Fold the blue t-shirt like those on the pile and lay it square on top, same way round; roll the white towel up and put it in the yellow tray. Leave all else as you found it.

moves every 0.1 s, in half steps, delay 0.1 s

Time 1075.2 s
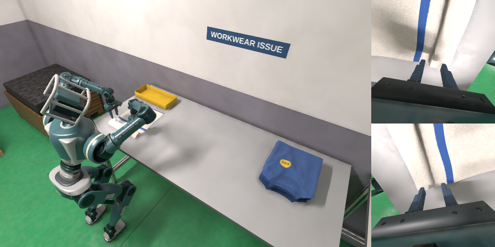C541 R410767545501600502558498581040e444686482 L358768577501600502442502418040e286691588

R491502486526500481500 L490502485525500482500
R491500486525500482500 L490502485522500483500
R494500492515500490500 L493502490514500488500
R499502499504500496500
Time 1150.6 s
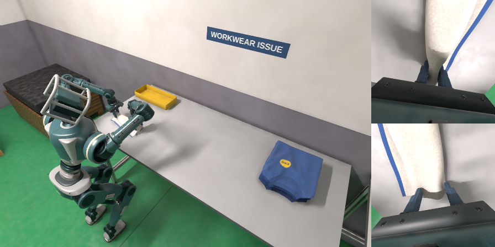C541 R408774555503600504558495581055e440690492 L360775586503600504442505418021e286696590

R500500500500500500497
hold
R500500500500500500497
hold
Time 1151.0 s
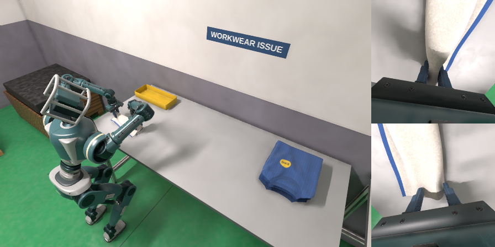C541 R408774555503600504558495581049e440690492 L360775586503600504442505418021e286696590

R500500500500500500497
hold
R500500500500500500497
hold
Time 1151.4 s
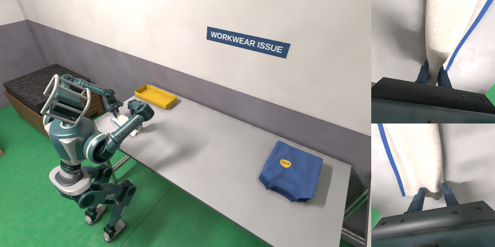C541 R408774555503600504558495581040e440690492 L360775586503600504442505418021e286696590

R500500500500500500497
R500500500500500500526
R499498499499500501500
R499498499497500503537
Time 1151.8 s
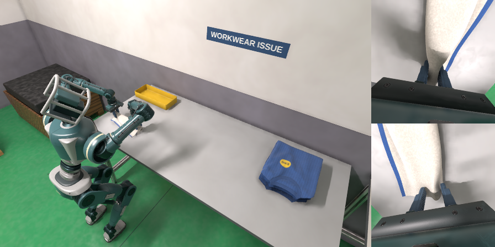C541 R408774555503600504558495581043e440690491 L360775586503600504442505418021e286696590

R499498499
R499500499499500501527
hold
R500502497497500500518
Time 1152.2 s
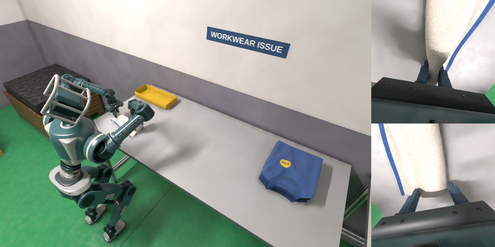C541 R408774554501600503558497581079e441690492 L360774586503600504442505418021e286696590

hold
R499500499
hold
R500502500
R500512500
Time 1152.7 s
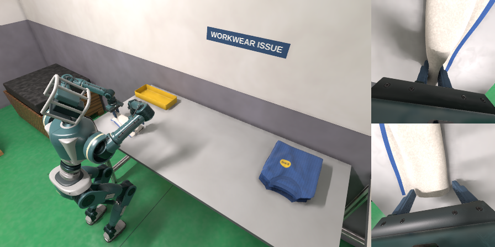C541 R408774554502600502558498581092e440690492 L360775586503600504442505418021e286696590

R500522500
R500522500
R500518500
hold
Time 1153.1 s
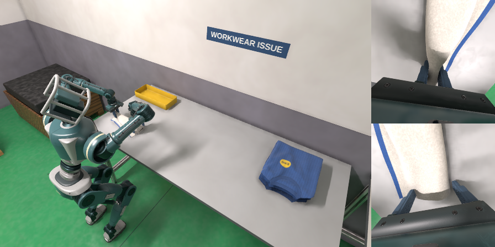C541 R408778554501600502558498581092e441692493 L360775586503600504442505418021e286696590

hold
hold
R500500500500500500490
hold
hold
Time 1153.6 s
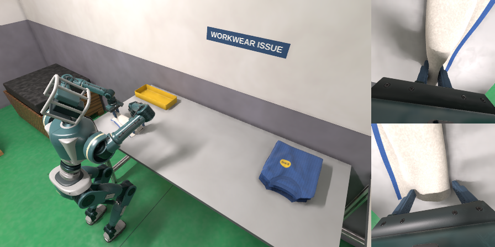C541 R408779554501600502558498581091e441693493 L360775586503600504442505418021e286696590

hold
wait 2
R501500501500500500490
R501498501
R500498500500500500490
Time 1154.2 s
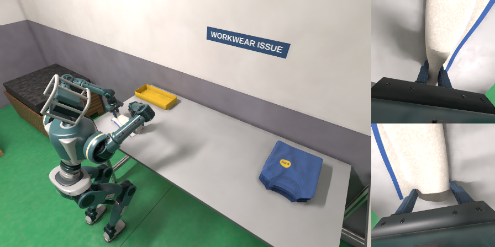C541 R408779554501600502558498581079e441693493 L360775586503600504442505418021e286696590

R500496500503500500490
R501496501
hold
hold
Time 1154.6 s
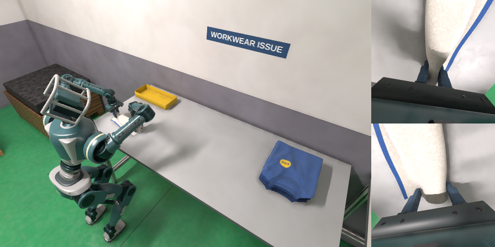C541 R408778554501600503558497582062e441692493 L360774586503600504442505418021e286696590

hold
R500496500500500500495
R500490500501500499490
R500488500501500499491
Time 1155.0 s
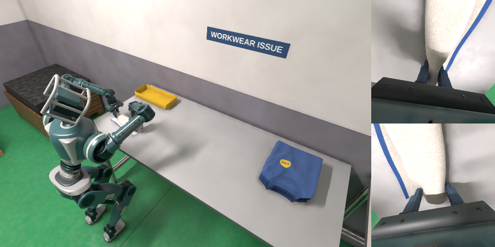C541 R408777554501600503558497581053e441692492 L360775586503600504442505418021e286696590

R500490500500500500490
R501492501500500500490
R501494501501500499490e494490500
R501494501501500499490
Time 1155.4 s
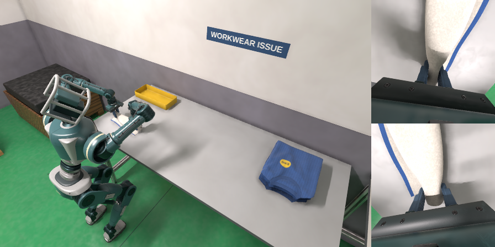C541 R408775554502600503558496581035e441691492 L360775586503600504442505418021e286696590

R499494501501500499490
R500496500501500499490
R500498500500500500490
hold
